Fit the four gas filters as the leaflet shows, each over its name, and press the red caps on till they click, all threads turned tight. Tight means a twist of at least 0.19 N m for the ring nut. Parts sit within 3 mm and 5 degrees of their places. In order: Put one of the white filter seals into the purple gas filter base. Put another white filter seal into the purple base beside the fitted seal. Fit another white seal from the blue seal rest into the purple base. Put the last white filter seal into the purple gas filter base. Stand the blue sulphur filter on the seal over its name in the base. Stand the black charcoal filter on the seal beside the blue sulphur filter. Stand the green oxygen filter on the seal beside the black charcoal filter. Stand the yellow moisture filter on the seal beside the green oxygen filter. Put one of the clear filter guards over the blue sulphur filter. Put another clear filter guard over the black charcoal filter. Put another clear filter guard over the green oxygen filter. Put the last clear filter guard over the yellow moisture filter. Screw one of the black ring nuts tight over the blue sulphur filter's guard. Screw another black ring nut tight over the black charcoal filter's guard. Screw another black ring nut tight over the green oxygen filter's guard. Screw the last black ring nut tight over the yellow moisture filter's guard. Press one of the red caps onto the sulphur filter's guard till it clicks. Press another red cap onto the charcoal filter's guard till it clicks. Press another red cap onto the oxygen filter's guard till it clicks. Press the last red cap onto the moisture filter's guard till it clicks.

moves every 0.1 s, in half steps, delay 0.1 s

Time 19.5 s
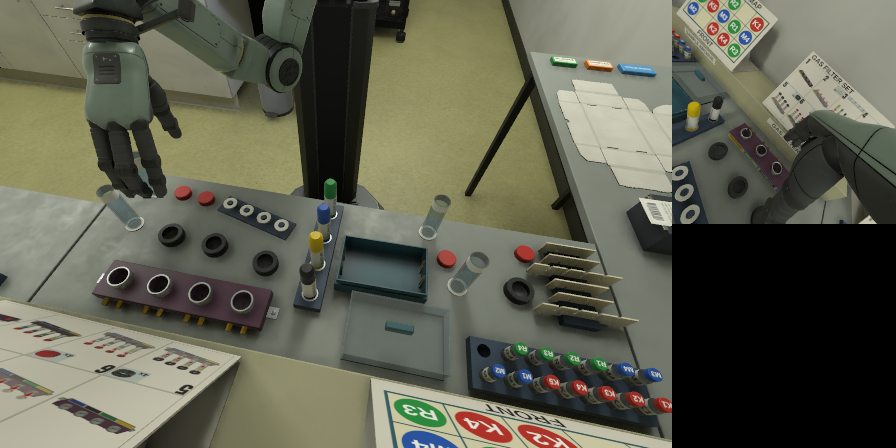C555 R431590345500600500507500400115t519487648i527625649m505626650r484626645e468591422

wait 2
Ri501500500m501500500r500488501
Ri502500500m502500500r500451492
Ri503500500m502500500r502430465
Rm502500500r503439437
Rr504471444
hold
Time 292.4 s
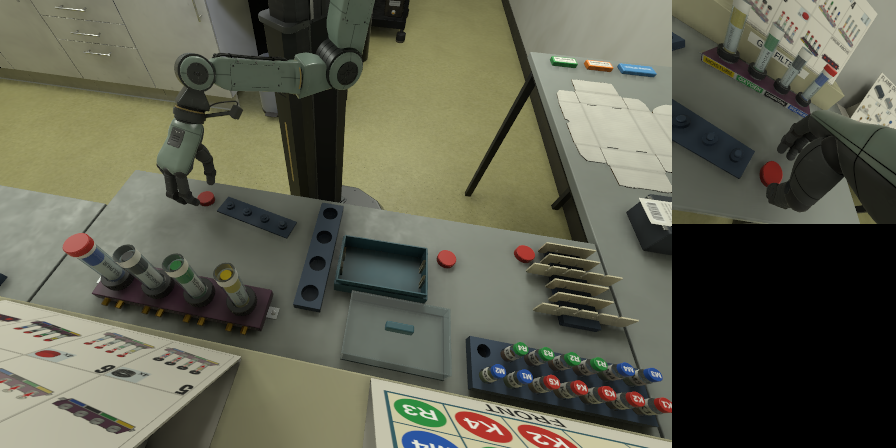C555 R419645376500600500457500410049t520522649i531591650m508590650r487548580e504602444

R502526500
R500524500t500501500i500498500m500498500
R500518500t500504500i500494500m500495500
R500512500m500495500
R500506500t499504500i500494500m500495500
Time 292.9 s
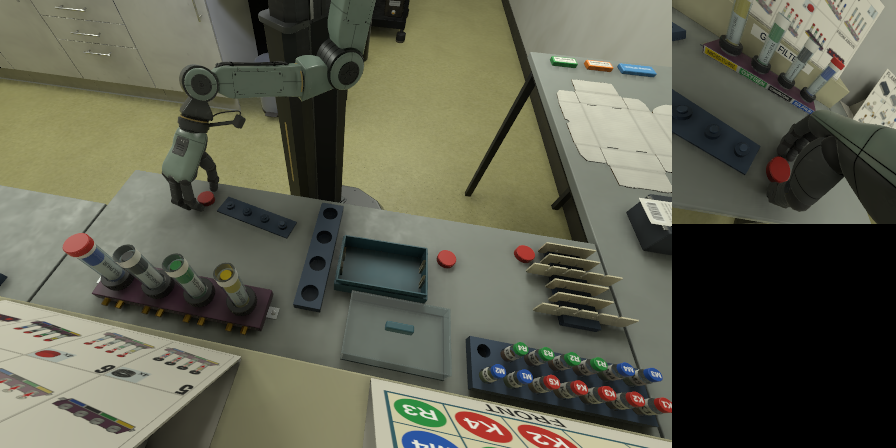C555 R420651376500600500457500410044t520524649i531587650m508587650r487548580e505602444

R500504500t499504500i500494500m500495500
Ri500494500m500495500
R500504500502500500500t500504500i500494500m500495500
Rt499500500i500499500m500495500
Rt501508499i499495499m500496499
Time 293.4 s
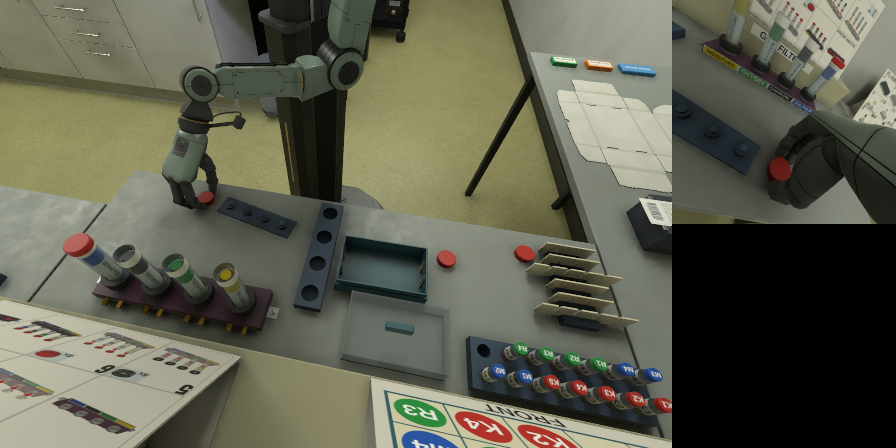C555 R420652376500600500457500410035t519526649i531581651m508581650r487548580e505602444

Rt502526493i498487496m500489495r500501497
Rt505543485i497479493m499482492r500500496
Rt505547481i497476491m499479490
Rt505546481i496475491m499478490r500500497
R502500502r500500497
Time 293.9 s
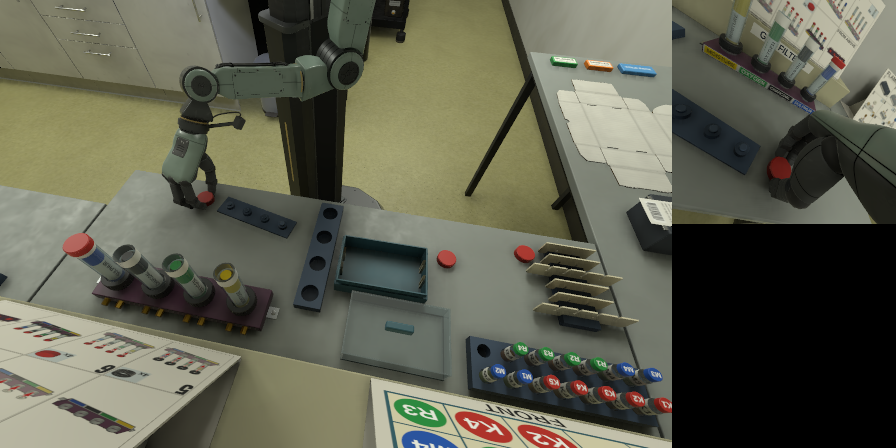C555 R419652376500600500457500410031t519529648i532579650m508579649r487548576e504602444

R502484500r500500497
R499464494r500501497
R497440476r500501497
R497424460
R496422446r500501497
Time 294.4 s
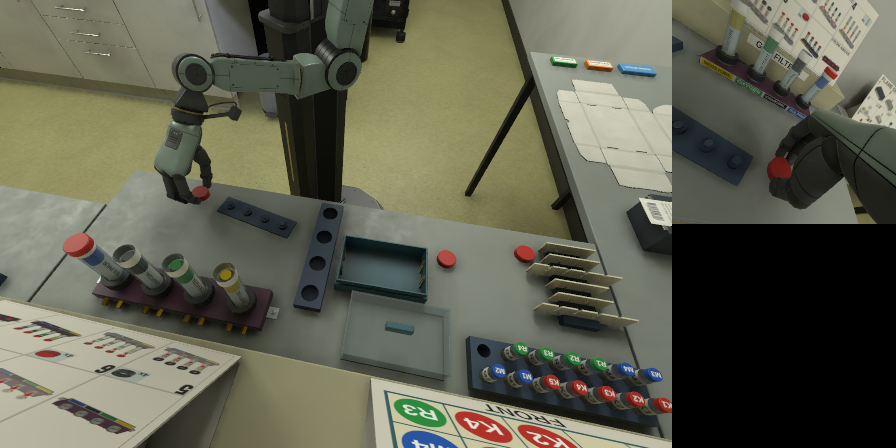C555 R419642373500600500457500410031t519529648i530579650m508579650r487549571e503602443

R495426436
R494430430
R494434428r500501498
R496438426
R495442424
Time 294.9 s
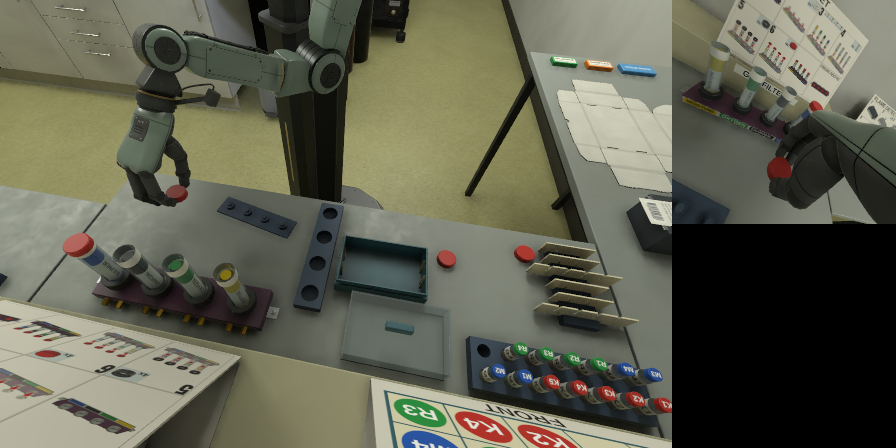C555 R418622354500600501457501410031t519529648i530579650m508579650r486551568e492597432

R493444420
R493448418
R492454416
R492460414
R492470410
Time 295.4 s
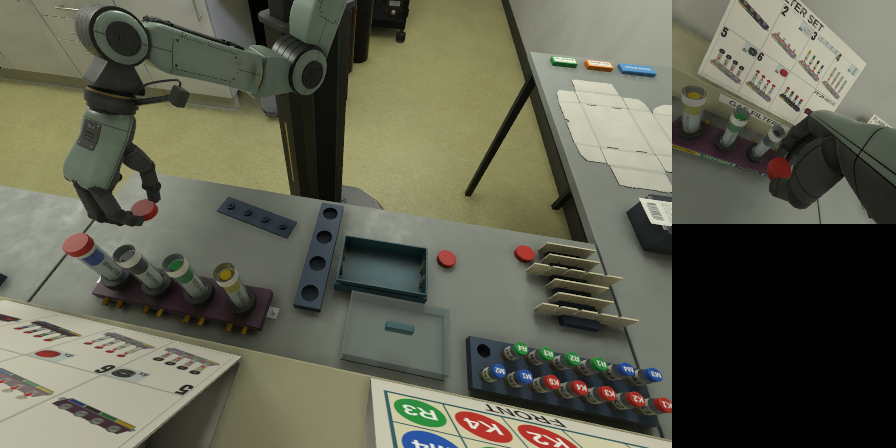C555 R416608331500600501457501410031t519529648i530579650m508579650r486551567e481589416

R492484412
R492502432
R495514456
R498512480
hold
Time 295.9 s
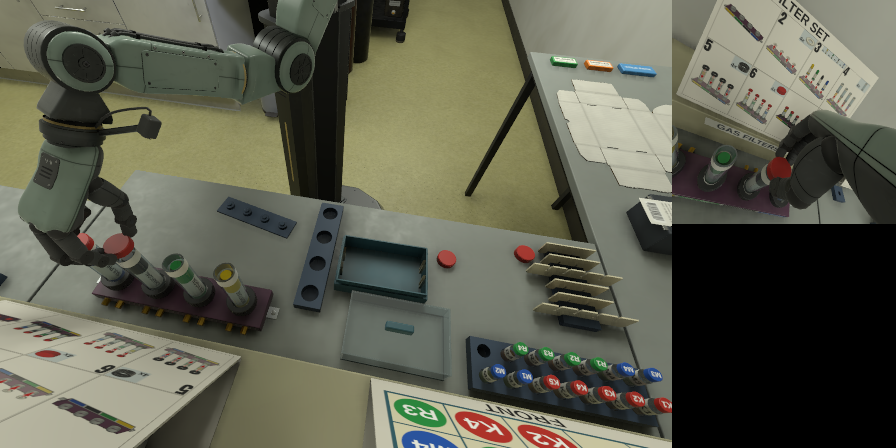C555 R414607313501600501457501410031t519529648i530579650m508579650r486551567e476579403

hold
hold
hold
R498510500498500500500
R498518502496500500500
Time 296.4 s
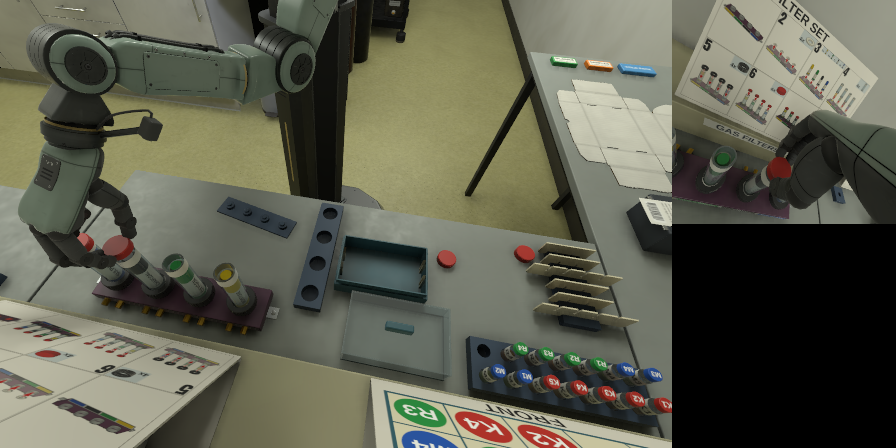C555 R414607313500600500457500410031t519529648i530579650m508579650r486551567e476579403

R500522502
R500522502
R500524500
R500526500
R500530502
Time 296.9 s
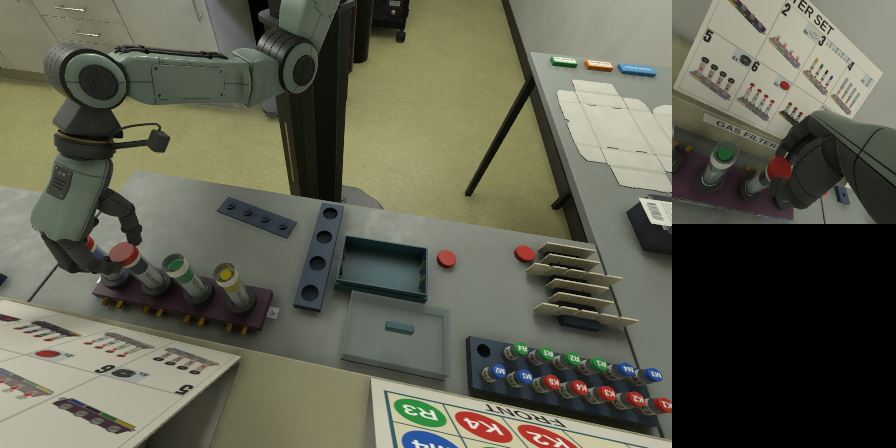C555 R414612313500600498457498410031t519529648i530579650m508579649r486551567e477581404

R500538502
R500538500
hold
hold
hold
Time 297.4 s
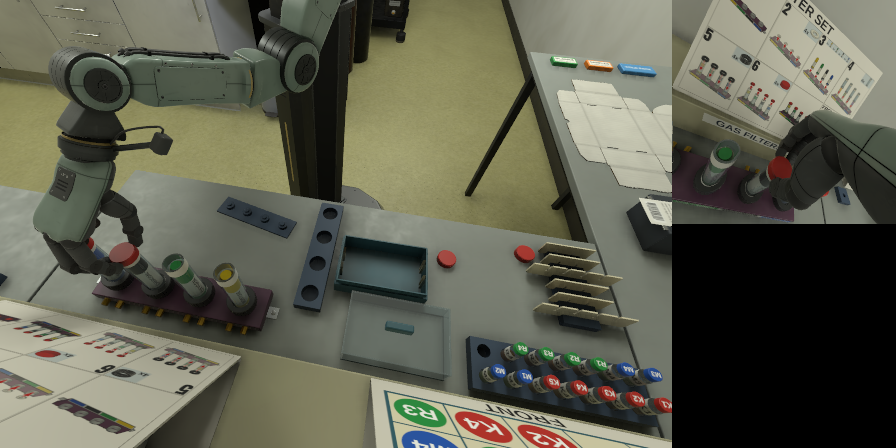C555 R414613313499600497457497410030t519529648i530579650m508578649r486551567e478581405

R500526502
R500516502
R500508502
R500502502t504536488i498482494m499484494
R500500502t501513497i499494498m500494498
Rt500499500i500501500m501500500
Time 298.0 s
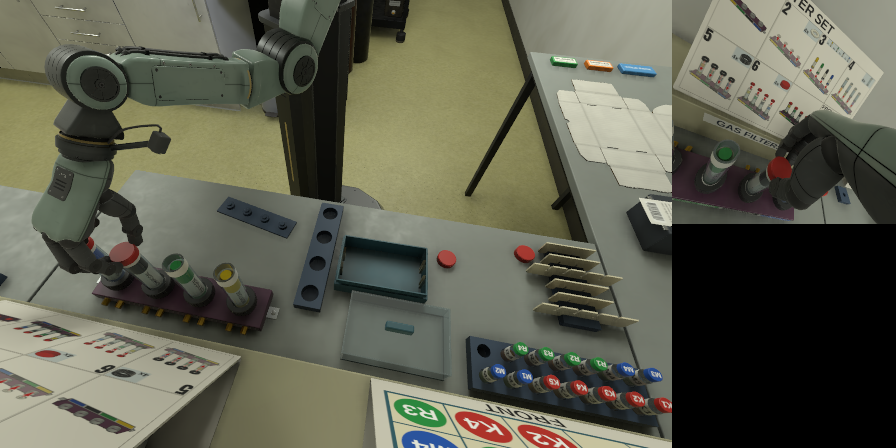C555 R414613313500600498457499410031t519529648i531579650m507579649r486551567e478581405

R500500500m501500500
R500498500i500501500m500501500
R500500500t500501500
Rt500499500i500503500m500503500
Rt500495500i500507500m500507500r500499504
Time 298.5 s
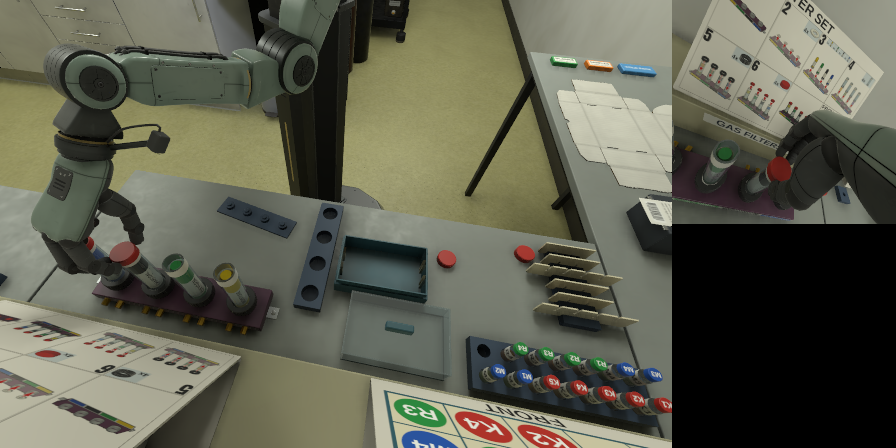C555 R414613313500600499457499410036t519526648i531581650m508581649r486551567e477581404

Rt501493500i500510500m500511500r500498507
Rt501496500i500507500m500507500r500498509
Rt501499500i500503500r500499507
R502496500t500502500r500499505
R502480502r500500503
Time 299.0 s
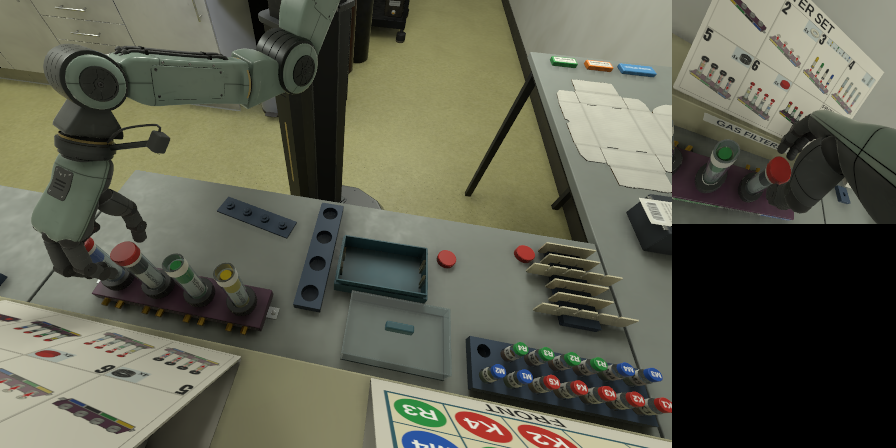C555 R414613313500600499457499410051t520521648i531590650m508590649r487549577e477581404

R508464501r500500502
R537456504500498500500
R567458508500494500500
R590474512500490500500
R600492515502488500500
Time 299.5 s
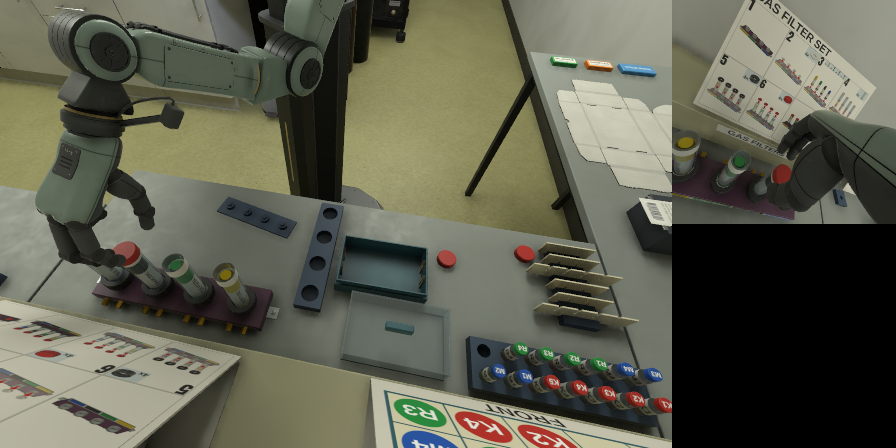C555 R424603314499600498459498409049t520522648i531590650m508590649r487549579e480582405

R604504514502486500500
R602508515502486498500
R602514515502486498500
R604516512502486498500
R604518512502486498500
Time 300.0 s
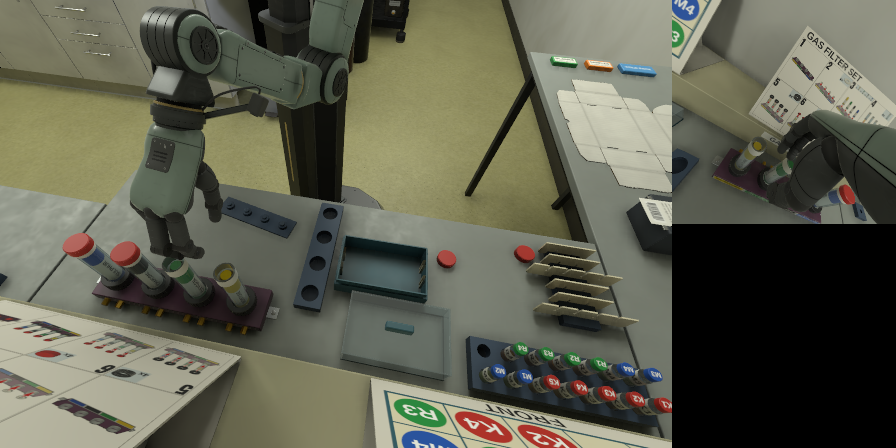C555 R452604318499600499471499404049t520522649i531590650m508590649r487549579e494591411

R602520515502486498500
R600522515500486498500
R598522513500486498500
R598524513500486500500
R598524513500486500500
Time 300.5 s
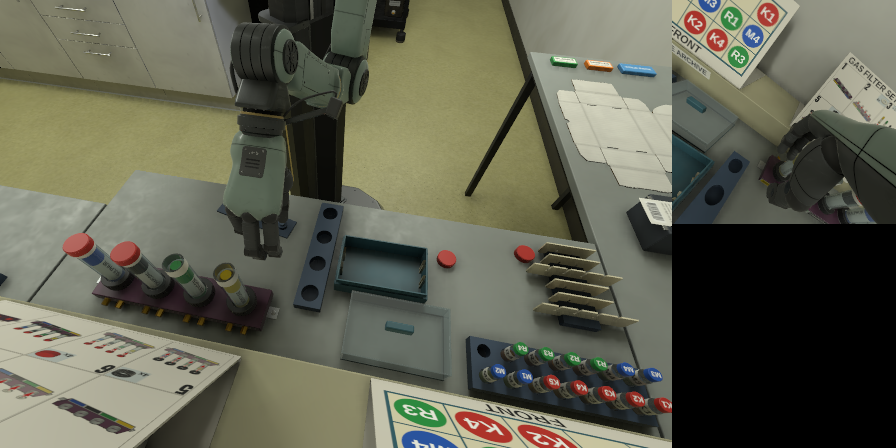C555 R480610322500600499484499401049t520522648i531590650m508590649r487549579e507597420

R600526513502486498500
R598526513502486498500
R598528509500486498500
R597530505500488498500
R597530503500488500500
